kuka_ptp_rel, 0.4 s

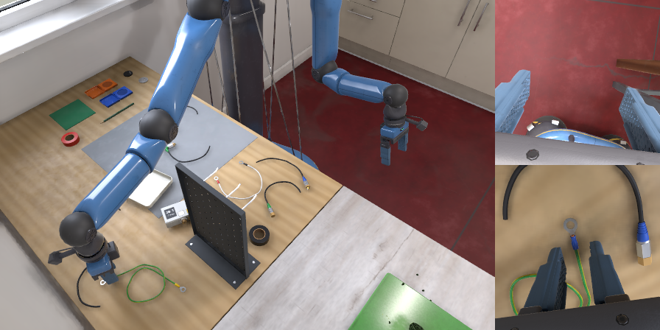R joints 58 53 39 0 -92 -140, 419 -747 788, 0 0 -100, -99 13 0, 27. L joints 3 1 110 1 -92 -172, 502 236 730, 31 1 -95, 18 -98 5, 94. Torso joints 563. Base. Camera 979 -639 1700, -56 33 -76, 53 85 -3

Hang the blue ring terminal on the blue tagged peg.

R: PTP_REL {A1 -0.07, A2 0.62, A3 -3.82, A4 -0.01, A5 3.26, A6 -0.31}
R: GRIP(27.7)
